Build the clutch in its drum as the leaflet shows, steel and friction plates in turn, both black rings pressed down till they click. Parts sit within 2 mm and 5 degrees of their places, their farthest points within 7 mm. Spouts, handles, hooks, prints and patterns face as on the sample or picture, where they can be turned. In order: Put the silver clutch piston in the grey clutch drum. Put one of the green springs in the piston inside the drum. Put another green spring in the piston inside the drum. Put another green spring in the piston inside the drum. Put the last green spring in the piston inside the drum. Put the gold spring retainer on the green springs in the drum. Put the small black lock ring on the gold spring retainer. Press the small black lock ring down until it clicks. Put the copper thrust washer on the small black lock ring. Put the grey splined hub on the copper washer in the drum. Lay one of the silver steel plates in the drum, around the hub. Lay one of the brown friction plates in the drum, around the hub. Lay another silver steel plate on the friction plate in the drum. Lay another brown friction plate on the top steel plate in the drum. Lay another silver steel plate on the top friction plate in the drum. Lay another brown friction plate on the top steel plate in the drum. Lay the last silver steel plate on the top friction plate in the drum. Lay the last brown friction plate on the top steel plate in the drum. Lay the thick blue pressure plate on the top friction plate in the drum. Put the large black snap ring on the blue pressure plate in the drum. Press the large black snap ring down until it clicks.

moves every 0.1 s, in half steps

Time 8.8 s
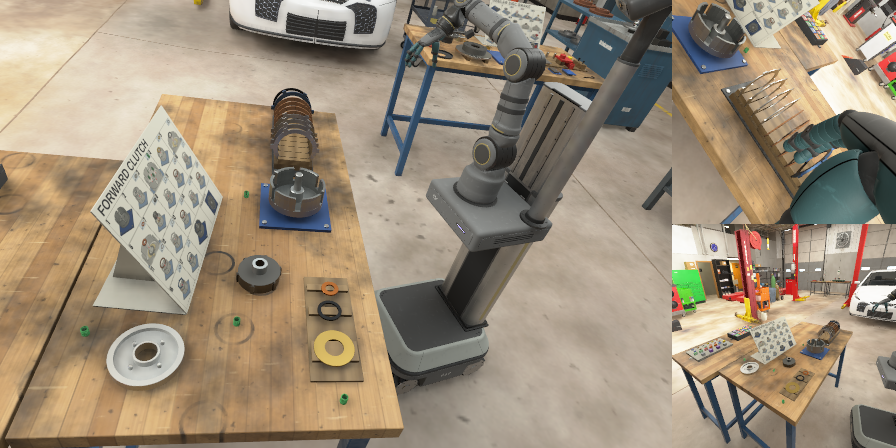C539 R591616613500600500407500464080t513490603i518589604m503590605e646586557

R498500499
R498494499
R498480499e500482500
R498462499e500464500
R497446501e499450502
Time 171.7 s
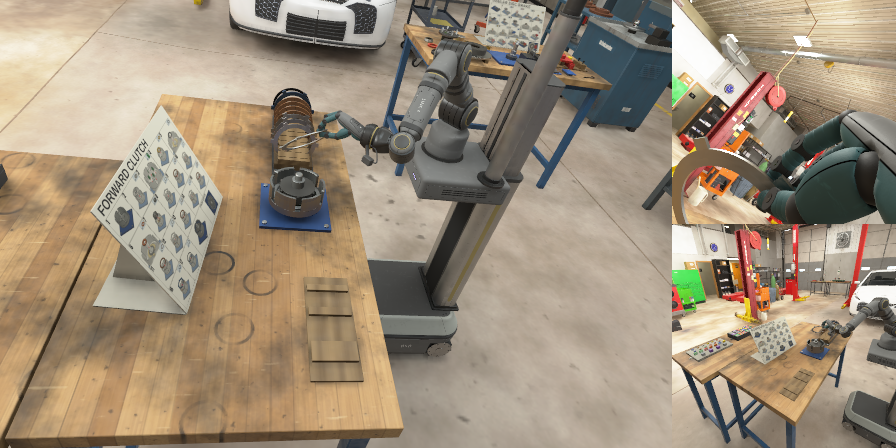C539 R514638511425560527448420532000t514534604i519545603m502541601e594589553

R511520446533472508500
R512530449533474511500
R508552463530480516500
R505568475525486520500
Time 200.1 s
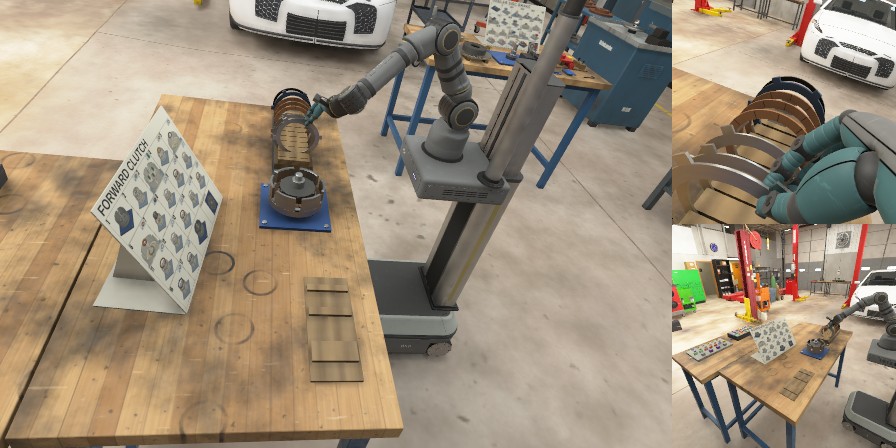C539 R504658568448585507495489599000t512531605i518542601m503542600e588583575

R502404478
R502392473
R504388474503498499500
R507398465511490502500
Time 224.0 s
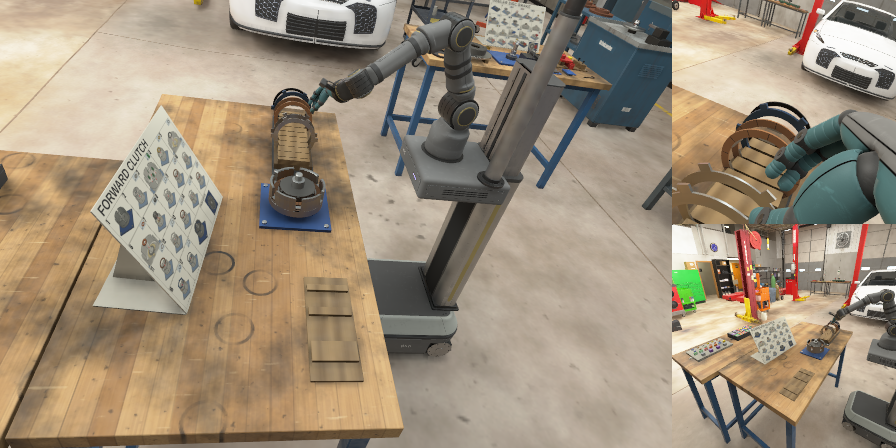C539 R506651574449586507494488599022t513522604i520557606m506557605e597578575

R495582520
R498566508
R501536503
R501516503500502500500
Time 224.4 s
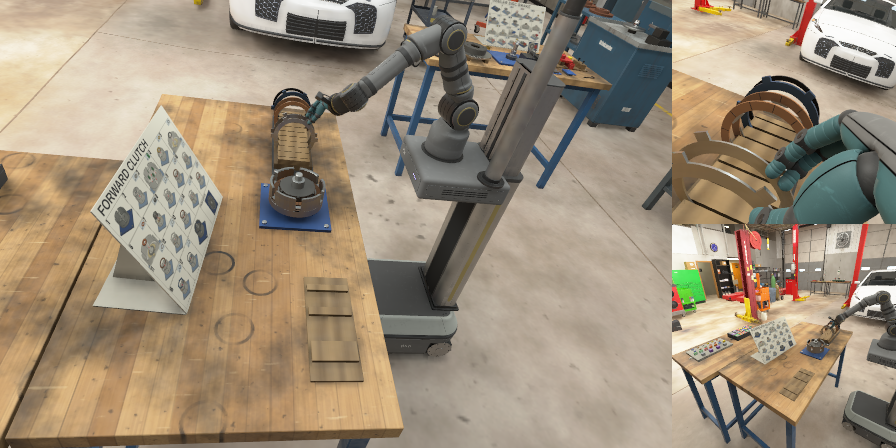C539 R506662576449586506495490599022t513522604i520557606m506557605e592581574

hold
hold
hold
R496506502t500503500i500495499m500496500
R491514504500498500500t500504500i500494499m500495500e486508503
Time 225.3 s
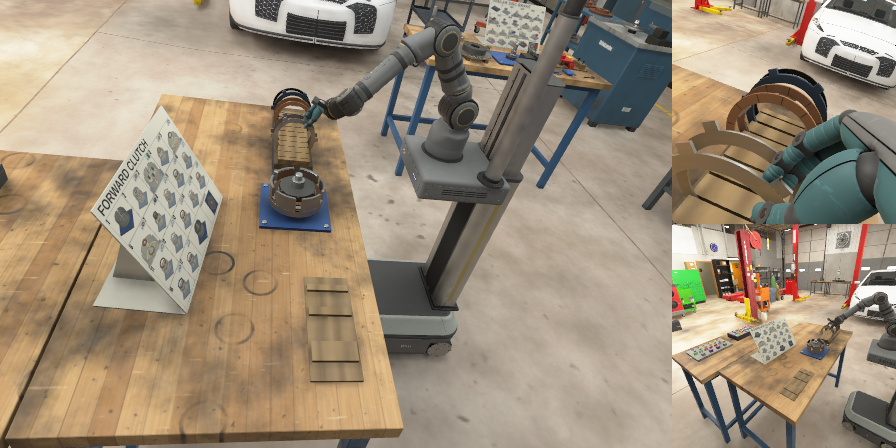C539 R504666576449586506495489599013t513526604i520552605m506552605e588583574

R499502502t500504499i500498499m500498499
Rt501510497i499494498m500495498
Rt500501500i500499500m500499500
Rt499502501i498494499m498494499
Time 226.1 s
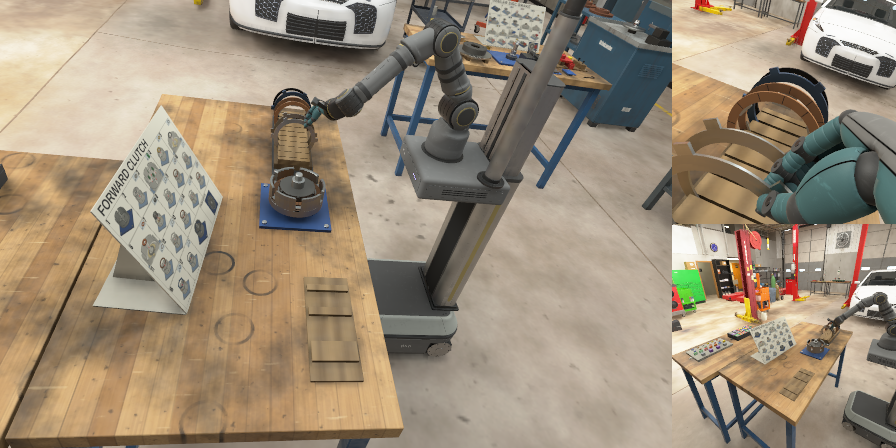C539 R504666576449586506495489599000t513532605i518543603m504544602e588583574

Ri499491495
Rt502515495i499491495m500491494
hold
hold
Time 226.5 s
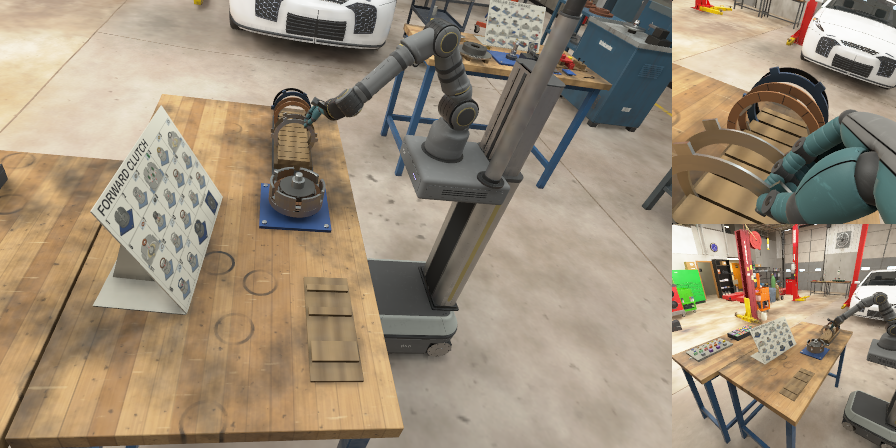C539 R504666576449586506495490599000t513532605i517542602m506543601e588583574

hold
hold
R499488502
R498472503
R500448504
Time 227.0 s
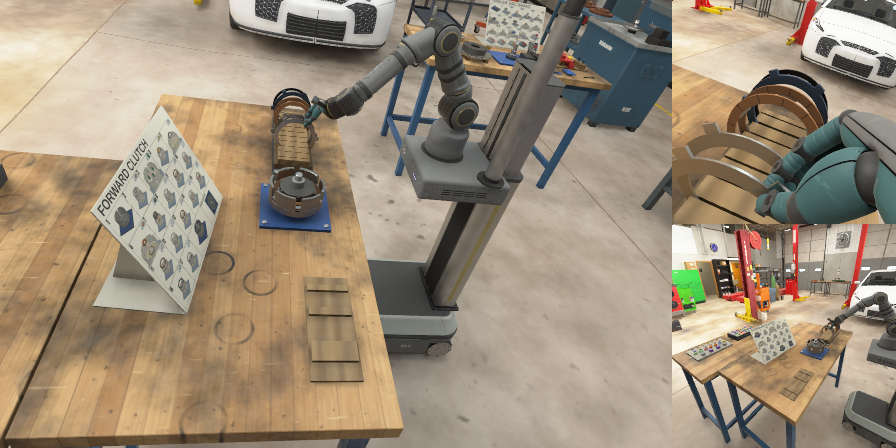C539 R504664576449586506495490599000t513532605i517542602m506542601e589583574

R500430500
R503414488
R503404476
R505392473502500501500
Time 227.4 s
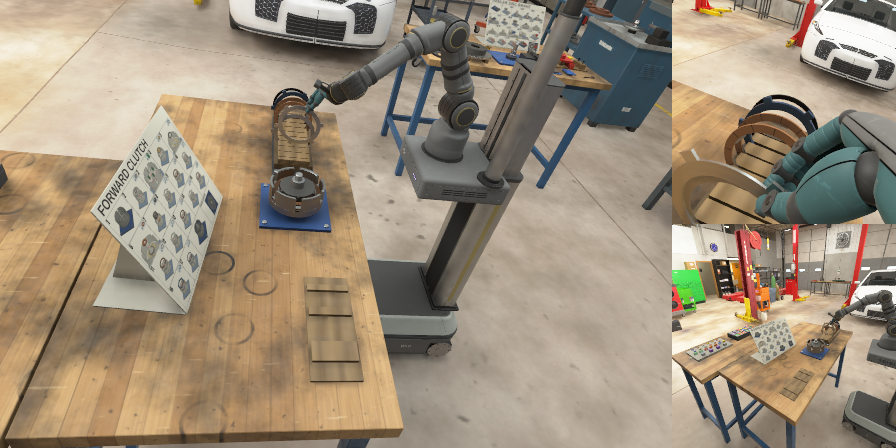C539 R504651575449586506495490599000t513531605i517542602m506541601e595579576

R505386473503498502500
R506398462512490503500
R509422445521482503500
R511458430530476504500
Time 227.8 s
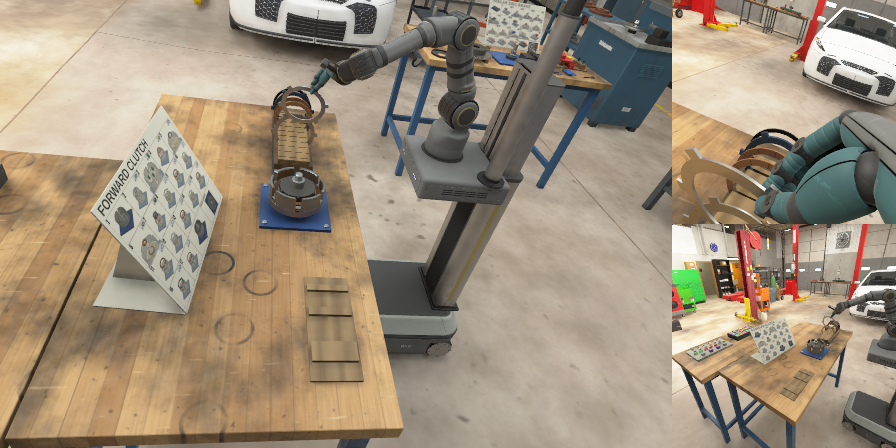C539 R505632568447585509490483598000t513531605i517541602m506541600e600577576

R513484424534474506500
R513504424534472506500
R513510424534472506500
R515514423534472506500
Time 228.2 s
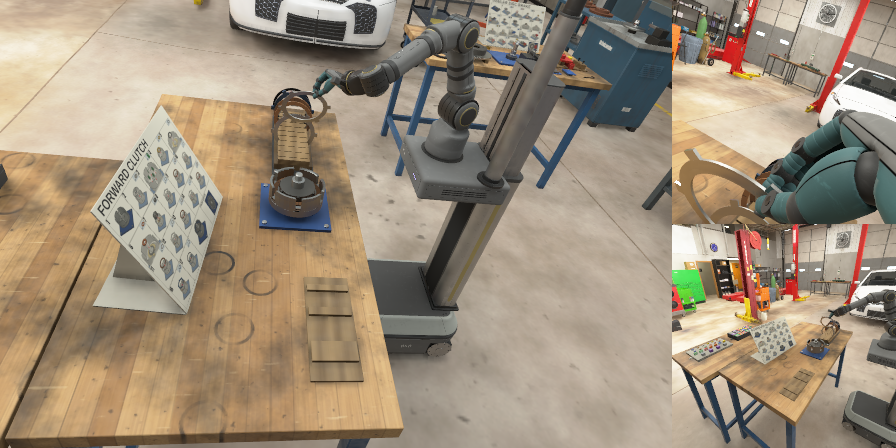C539 R507631554443580517475463590000t513531605i517541602m506541600e599578571

R514512422534472506500
R515514423534472506500
R514512425534472506500
R515514423534472506500
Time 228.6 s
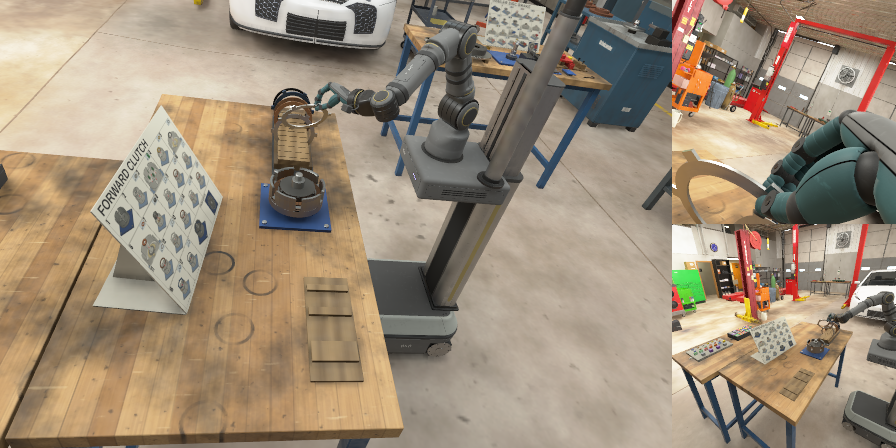C539 R510633540437574523463445574000t513531605i517541602m506541600e597581565

R514512425534472506500
R514512425535472504500
R514512425534470506500
R514512425534470506500
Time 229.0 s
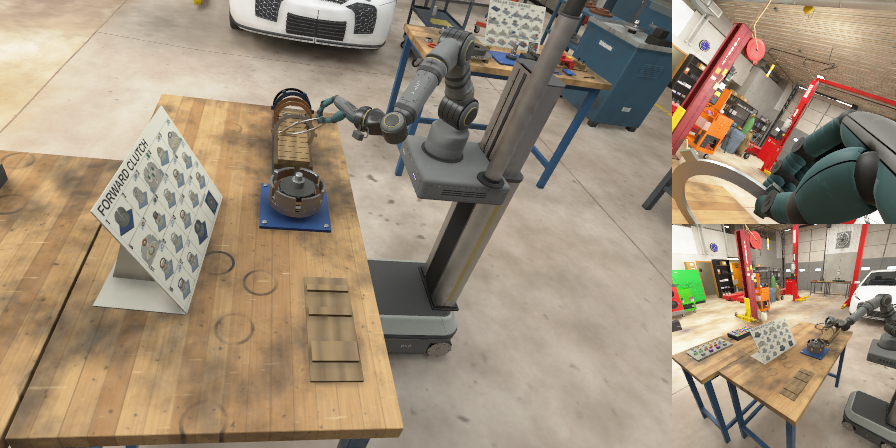C539 R512635526430566527453429553000t513531605i517541602m506541600e596584559

R514514425534472506500
R514512425534472506500
R513514427534472506500e492524470
R512518428535472507500e491526469
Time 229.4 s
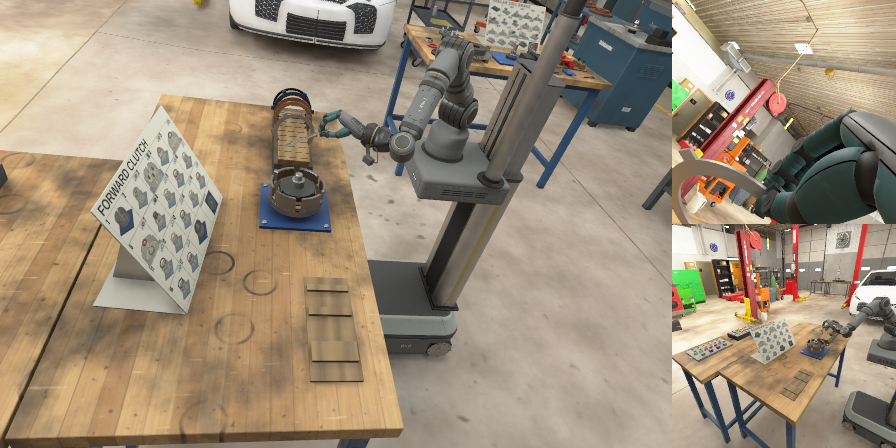C539 R514638512423558527448419528000t513531605i517541602m506541600e595588553

R512528433533474511500
R508552447529480515500
R505570468524486519500
R501568487517494519500
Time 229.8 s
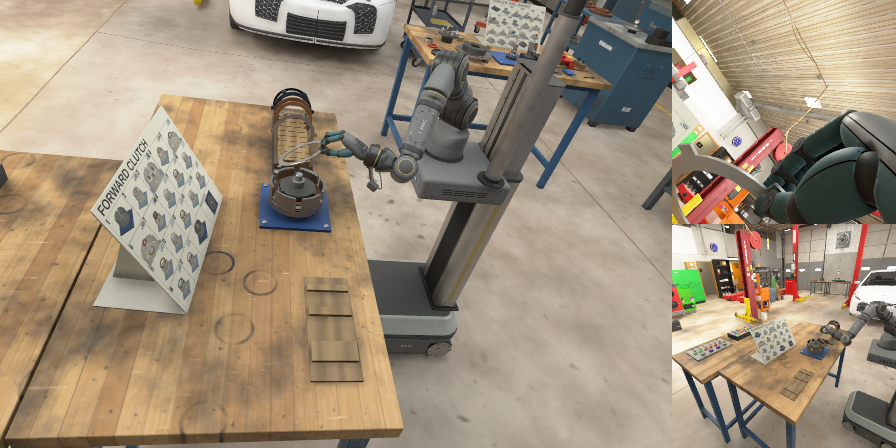C539 R516645502416547527453412506000t514531605i517541602m506541600e592596546

R499550497510496515500
R499528502
hold
hold
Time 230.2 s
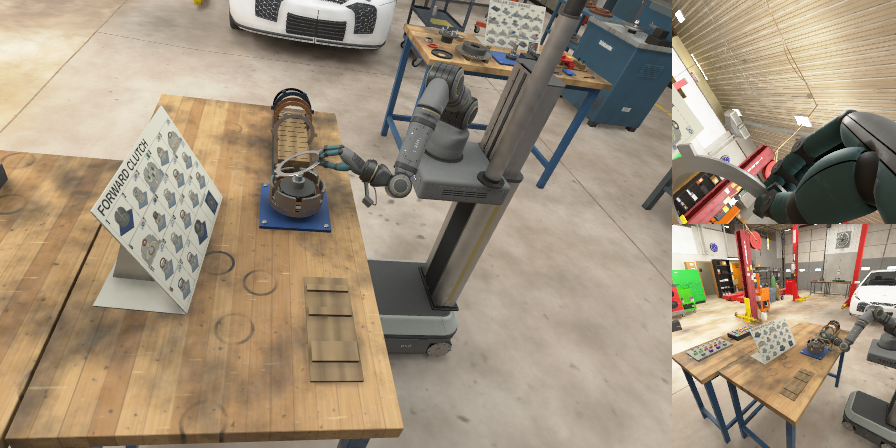C539 R516652501413540527459409501000t514531605i517541602m506541600e591601542

hold
R498508503496502502500
R498518503493504503500
R498526503491506504500
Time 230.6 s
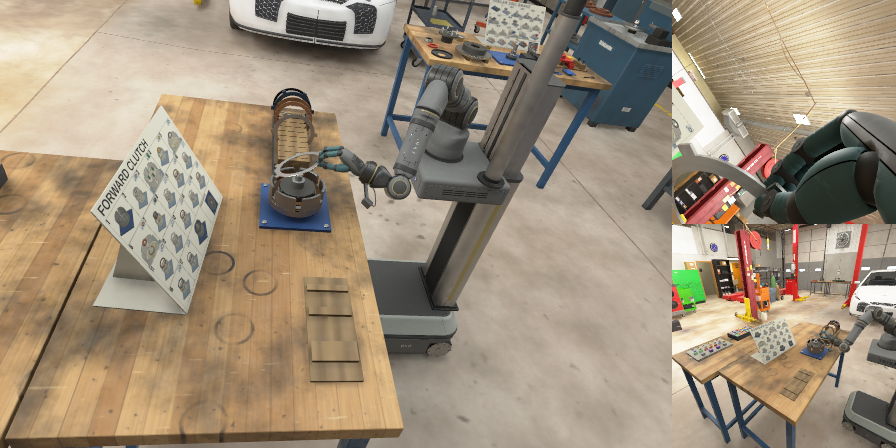C539 R515654501412540527459409503000t514531605i517541602m506541600e590603541

R498526503491504504500
R498526503492502505500
R499530502497502505500
R502536501501500505500
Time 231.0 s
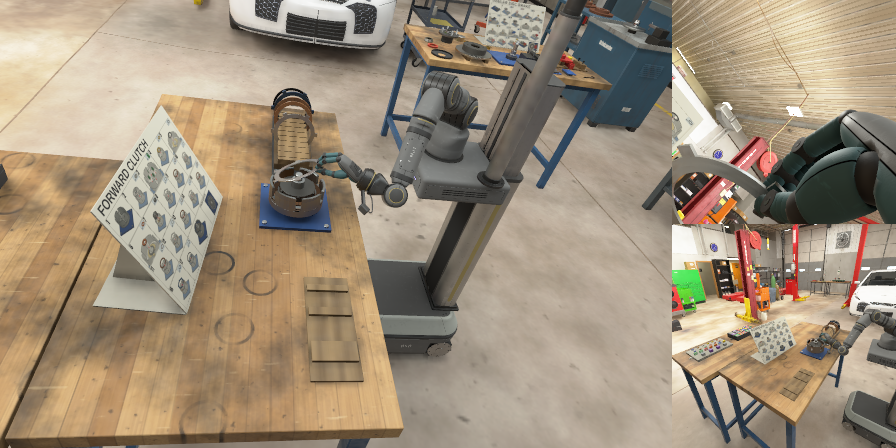C539 R515659502412539528462408508000t514531605i517541602m506541600e589608539

R502544501501500505500
R502546501501500505500
R504544500501500505500
R505540499502500504500
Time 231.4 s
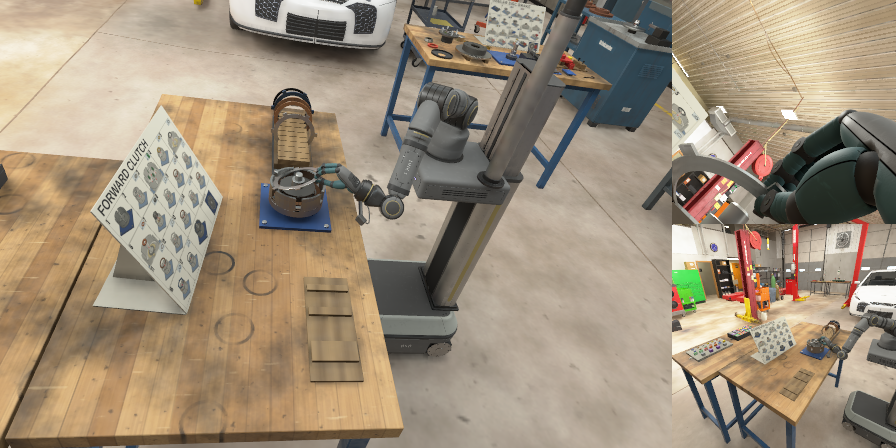C539 R516667501411536528465407507000t514531605i517541602m506541600e588615535

R504538500
R504536500
R502534501
R503532499
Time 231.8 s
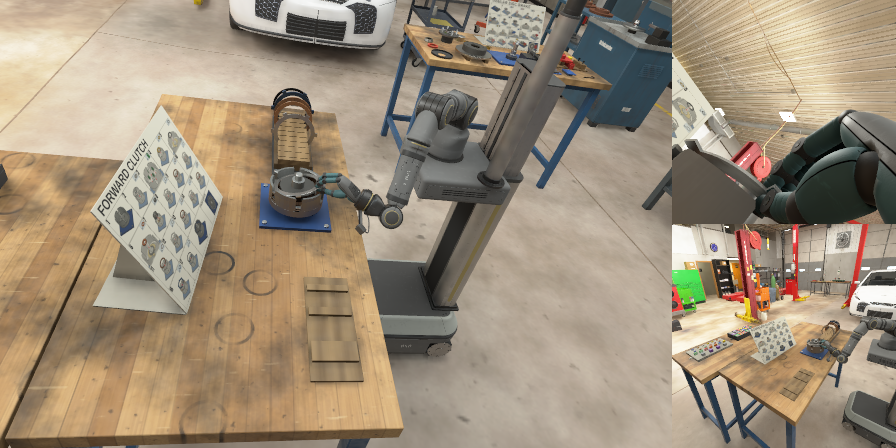C539 R517673501411534528466406506000t514531605i517541601m506541600e588620533

R503526499
R502518501
Rm499495497
Rm499496498
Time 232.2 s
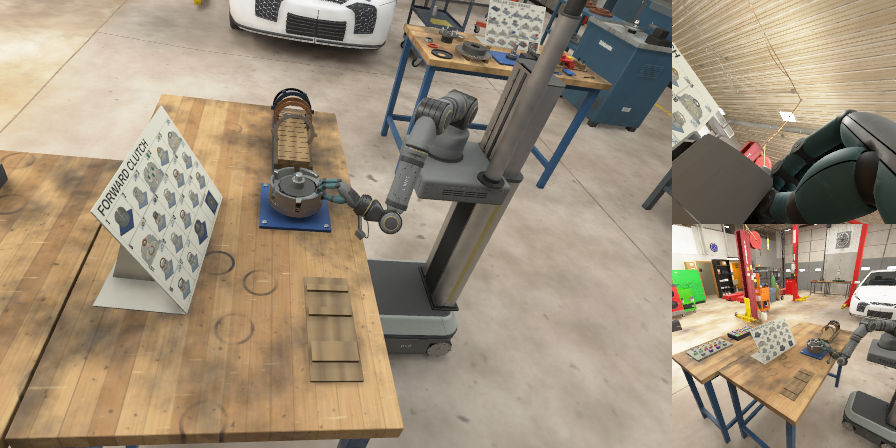C539 R518677500411534528466406506000t514531605i517540601m506541600e588623532

hold
Rm499496498
Rt501513496i500495498m499497499
Rt500504499i500498499m500499499
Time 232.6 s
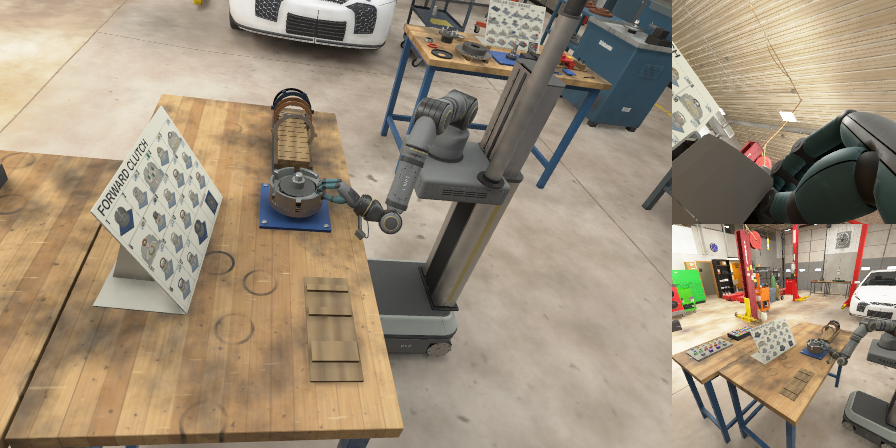C539 R518677500411534528466406506000t514531605i517540601m506541600e588623532

Rt500499500i500501500m500501500
Rt500499500i500501500
Rt500498500i500502500m500502500
Rt500498499i500503500m501503500
Rt500494499i500508501m501507501
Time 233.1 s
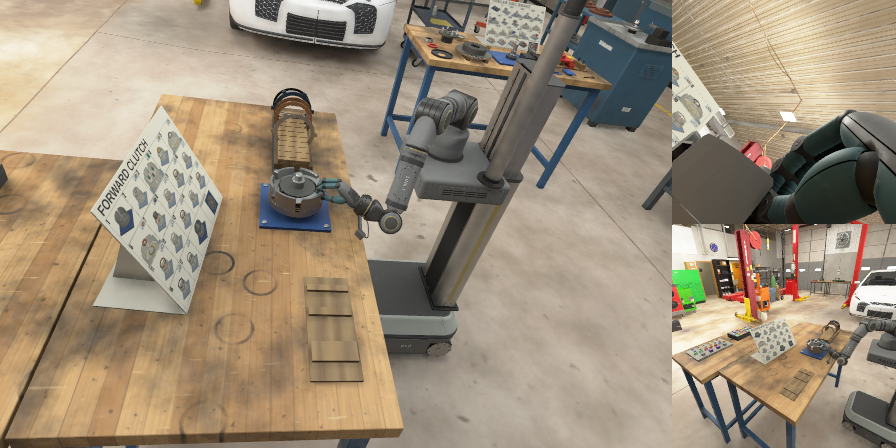C539 R518677500411535528466406506003t514527606i518542601m506543600e588623532

Rt499493499i501510503m501508503
Rt499495499i501509503m500508504
Ri502506502m500506503
R502500501t499499499
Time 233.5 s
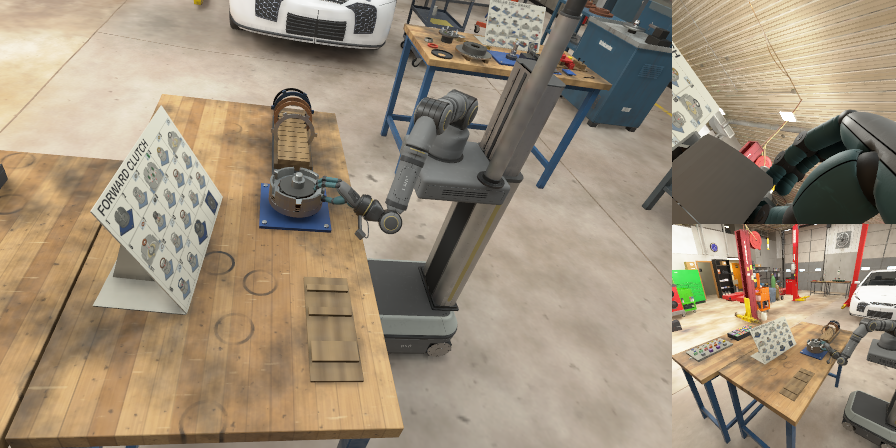C539 R518677500411534528466406506018t513522604i519552604m507552604e588623532

R504500500t499500499i501502501m499502501
R508500498
R512500495t499501500m499501501
R516498496i500501500
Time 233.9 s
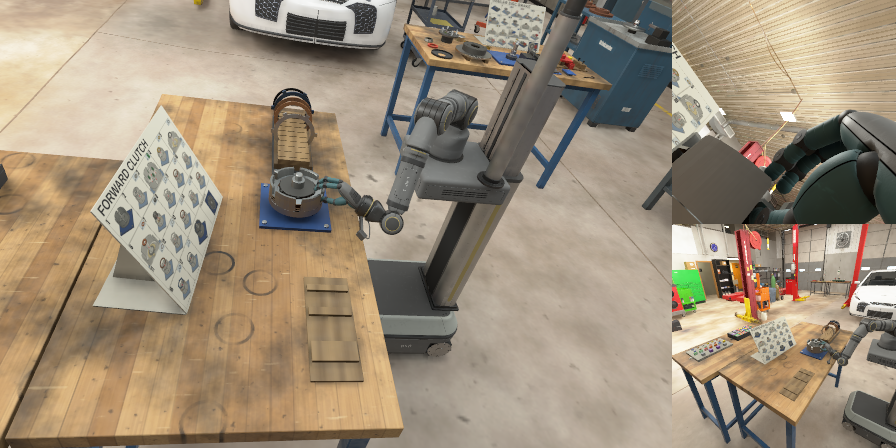C539 R519677500411535528466406506020t513521604i520554605m506554605e588623532

R517498494t499502500
R520496493t499502500
R524490491498502496500t499503500
R530480488497504493500
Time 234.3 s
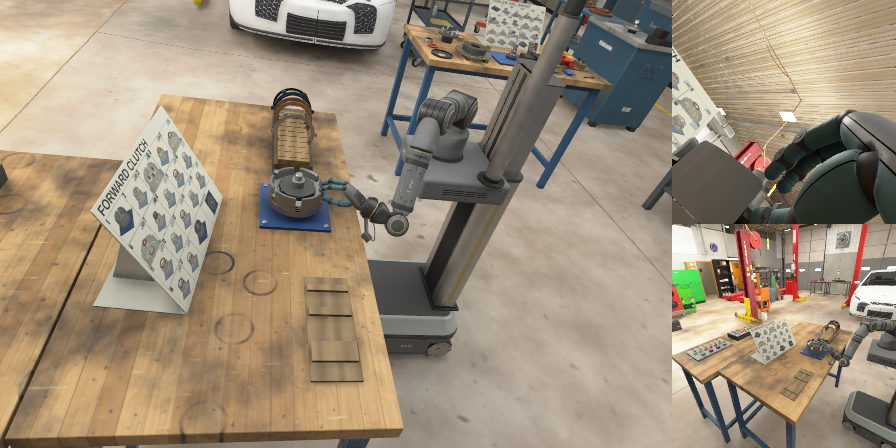C539 R523677498411535528465406506019t512523604i520555605m506555605e590623531

R529464487490510485500t501501500
R523448488486516477500e518448509
R510432494482518468500
R497422501482516464500
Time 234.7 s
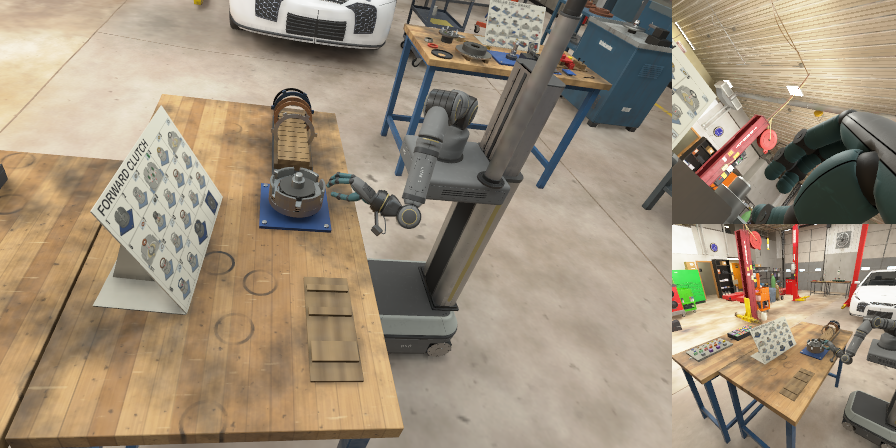C539 R527669496418548532455412517018t513524604i520555605m506555605e593614533

R478414513481510461500
R463412527479506462500
R453416551475508464500
R451426575473512470500
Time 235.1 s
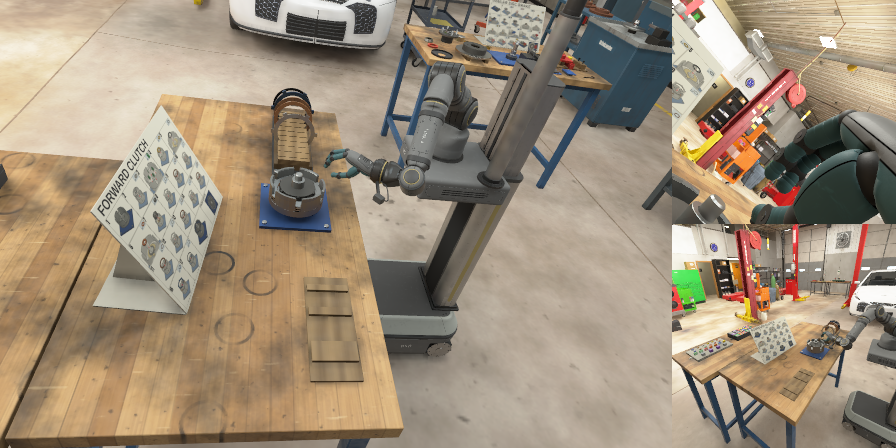C539 R523655500434569528437428530018t513524604i520555605m506555605e592598544

R457448600472518481500
R467470618471522490500
R473486628472526497500
R475492632470528499500
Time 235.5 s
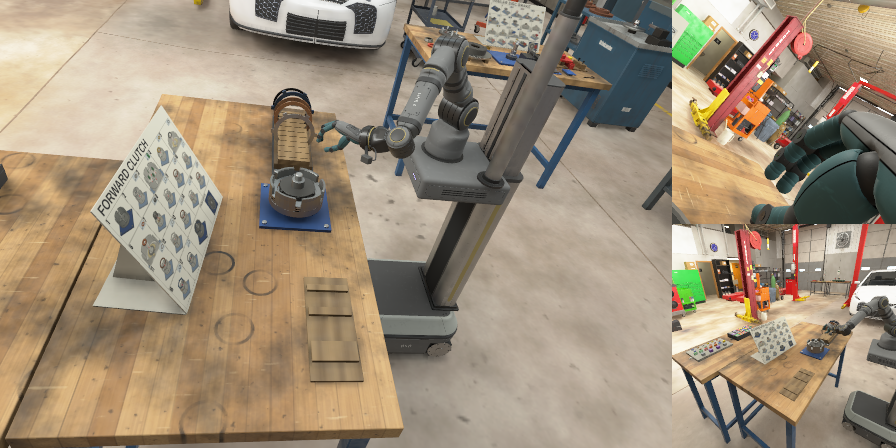C539 R517648519443579522437441549018t513524604i520555605m506555605e593587557

R478494631472528500500
R478496631472528500500
R478496631472528500500
R478494631472528500500
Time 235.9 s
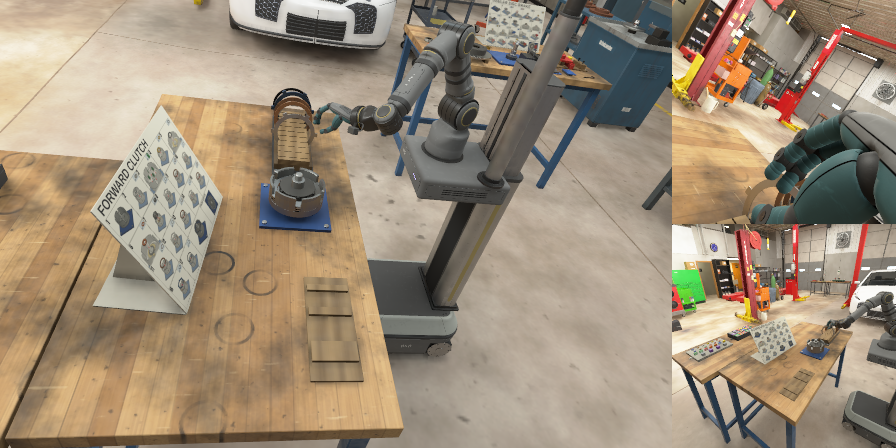C539 R513647542446583517447451569018t513524604i520555605m506555605e597580568

R478494631472528500500
R478494631474528501500
R477494633473528503500
R478494631471528501500
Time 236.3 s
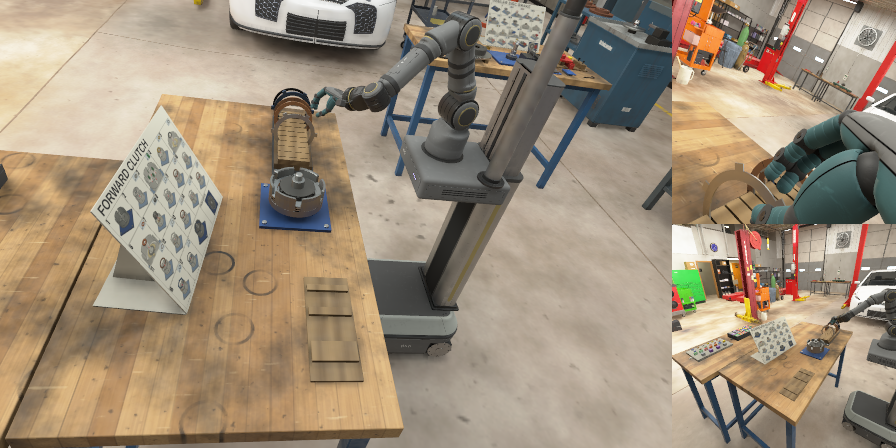C539 R509647565448585512460464584018t513524604i520555605m506555605e602576576

R478494631471528501500
R478496631472528500500
R478496631472528500500
R477498628474528501500
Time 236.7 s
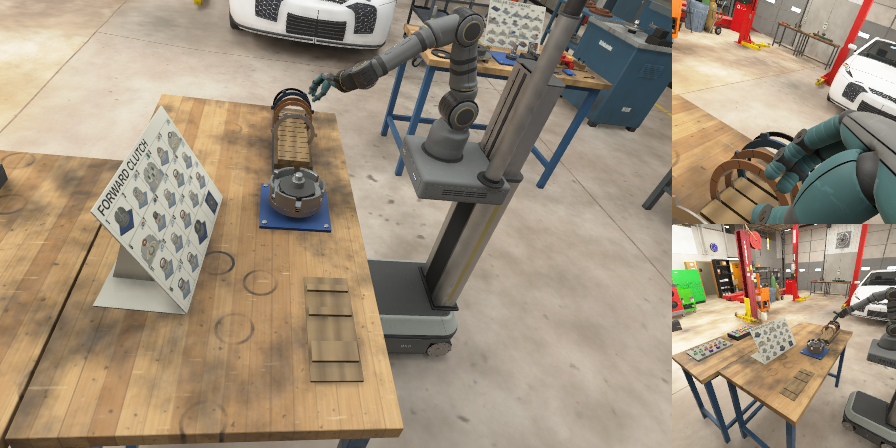C539 R506646588450586505476480595018t513524604i520555605m506555605e604575581

R479514622474526501500
R480534612477524500500
R486564578483516501500
R492582544
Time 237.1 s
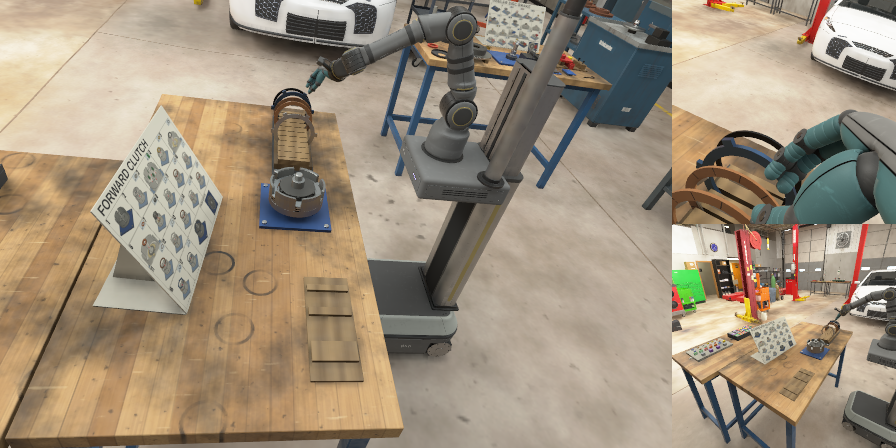C539 R503651608449586500491494599018t513524604i520555605m506555605e600576585

R498578515497504501500
R500556504
R500530500
hold
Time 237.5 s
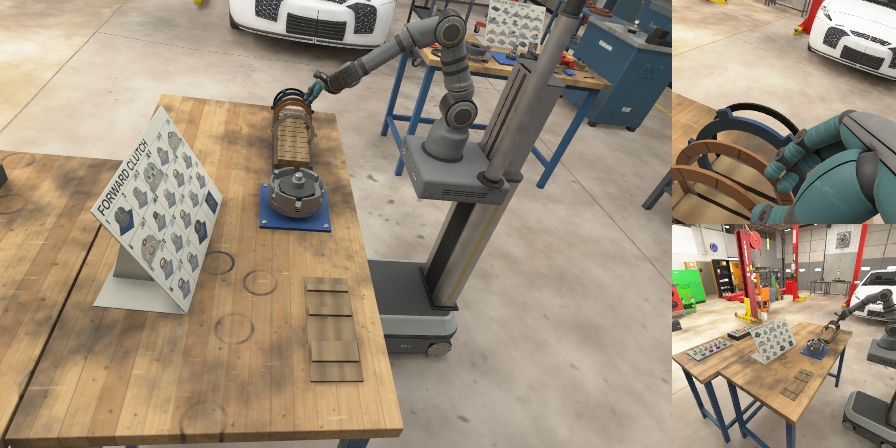C539 R502662610449586500492496600018t513524604i520555605m506555605e594579584

hold
hold
R496504500t500501501i500498500m500497500
R493508500500498500500t500501500i500499500m500499500
R488514500t501507498i499496499m499496498e484508507
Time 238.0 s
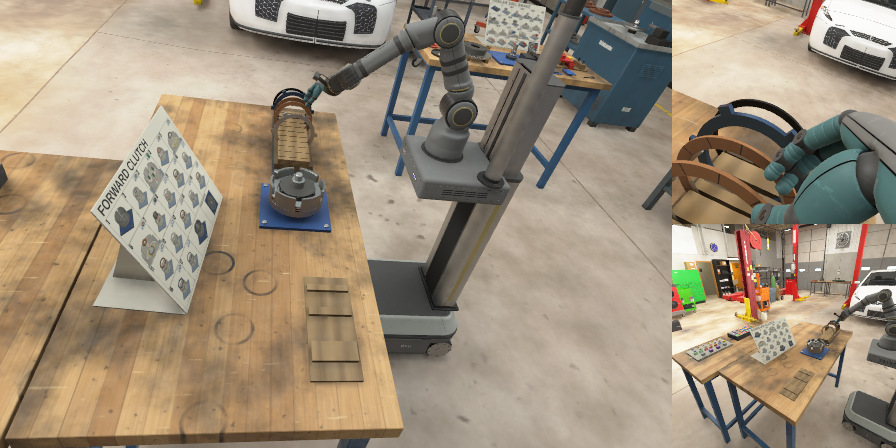C539 R502664610449586500492495600016t513524604i520554605m506553605e593579584

R488518500t500503500i500497500m500498500
R488518500t500506499i500497500m500496499
R491516499t501511497i500495499m500494498
Rt500499500i500501500m499500500
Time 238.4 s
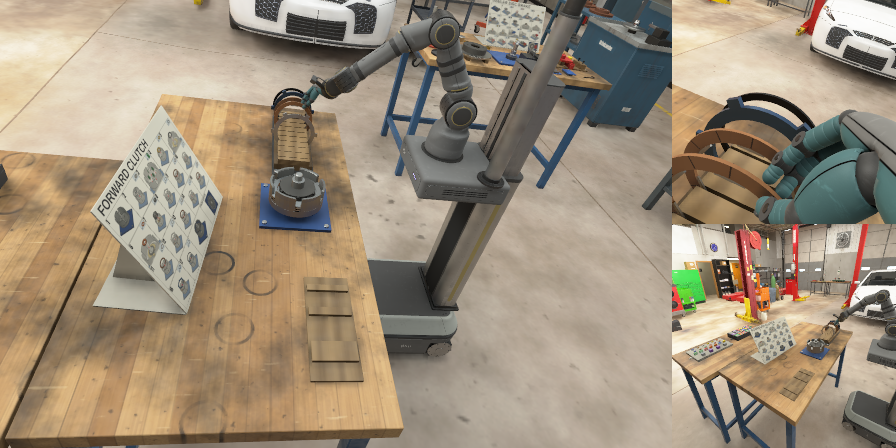C539 R500667610449586500491495600005t513531603i520550605m506549604e590581585

R497504501t499496501i500501500m500502501
Rt499493503m500504502
Rt500497502m500502501
hold
Rt501507499i498495500m498494500
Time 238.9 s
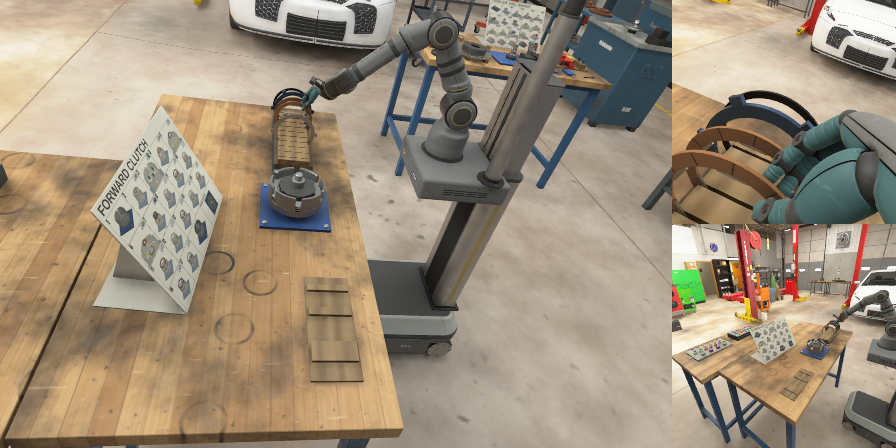C539 R500667610449586500491495600011t513527605i520551605m505552605e590581585

Rt502512497i498490496m499490495
Rt501511497i498490496
Rt501509498i499490496m500492496
Rt502514495i499491495m500491494
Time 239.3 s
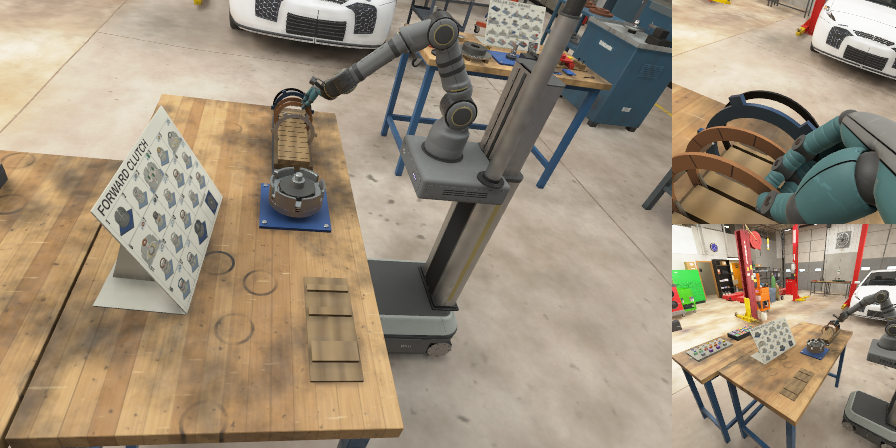C539 R500667610449586500491495600000t514533604i518545603m504545603e590581585

Ri499491495
Rm501491494
Ri499492496
hold
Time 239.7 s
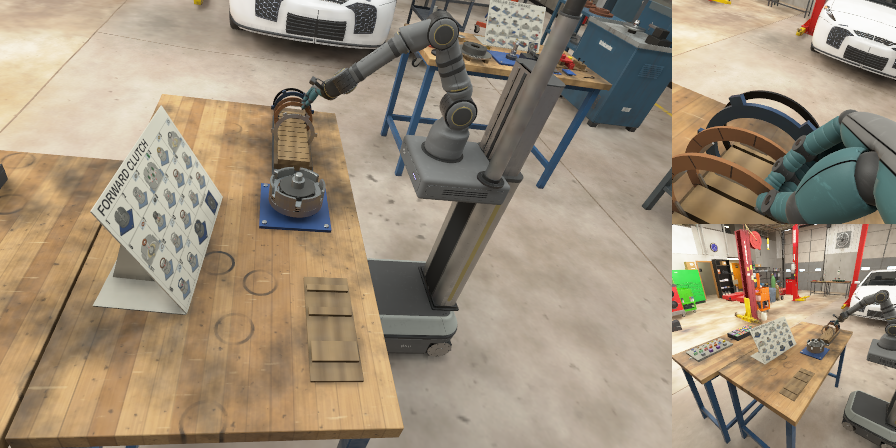C539 R500667610449586499491495600000t514533605i517544602m506544602e590581585

Rm498491494
hold
hold
R500488504
R499474506
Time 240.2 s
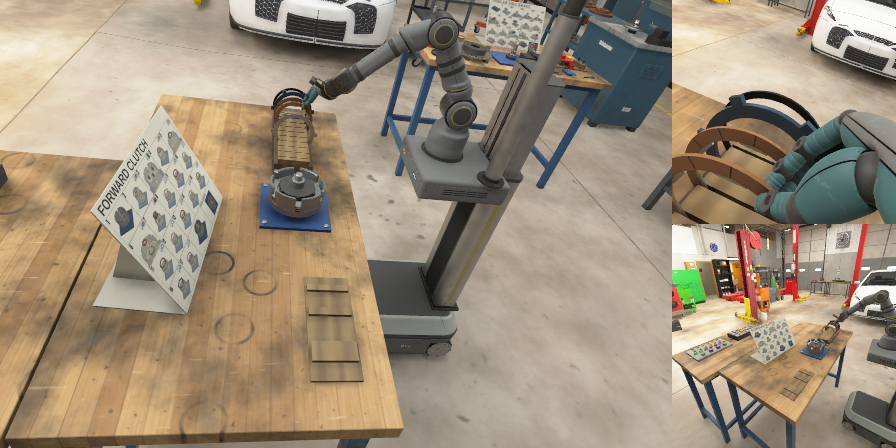C539 R500667610449586499491495600000t514532605i517543602m506543602e590581585

R499450506
R501430503
R501408498
R501394494
